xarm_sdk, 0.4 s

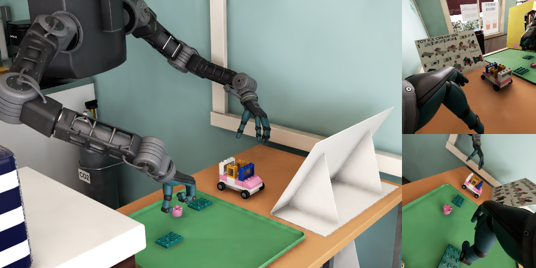R 482 -324 81, 1 -1 -100, 33 95 0, 33, tips 15 14 109, 15 80 110, 7 44 74, -10 40 66. L 508 202 108, -8 -44 -90, -86 48 -16, 96, tips 15 12 123, 21 -106 124, 4 -106 126, -12 -106 122. Base. Camera 1085 -1497 776, -39 86 -34, 92 40 -3
right.set_servo_cartesian([482.1, -323.7, 80.7, -179.8, 0.7, 161.0])
right.set_gripper_position(293)
right.move_thumb(15.5, 13.6, 109.3)
right.move_index(15.4, 79.8, 109.6)
right.move_middle(6.7, 43.6, 73.8)
right.move_ring(-9.8, 40.5, 66.2)
left.set_servo_cartesian([508.5, 201.7, 107.7, -170.1, -24.5, -123.2])
left.set_gripper_position(850)
left.move_thumb(15.1, 12.1, 123.0)
left.move_index(21.1, -105.7, 124.2)
left.move_middle(3.6, -105.7, 125.5)
left.move_ring(-12.1, -106.3, 122.1)
base.move(0.0, 0.0, 0.0)

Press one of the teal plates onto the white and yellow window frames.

right.set_servo_cartesian([469.4, -368.7, 70.4, -180.1, 0.4, 161.2])
right.set_gripper_position(296)
right.move_thumb(14.9, 13.4, 109.2)
right.move_index(15.0, 79.8, 109.5)
right.move_middle(6.7, 43.5, 73.2)
right.move_ring(-9.9, 40.4, 66.3)
left.set_servo_cartesian([508.5, 201.6, 107.7, -170.1, -24.4, -123.2])
left.move_thumb(15.1, 12.0, 123.1)
left.move_middle(3.7, -105.9, 125.5)
left.move_ring(-12.5, -106.9, 121.5)
base.move(-0.1, 0.0, 0.0)
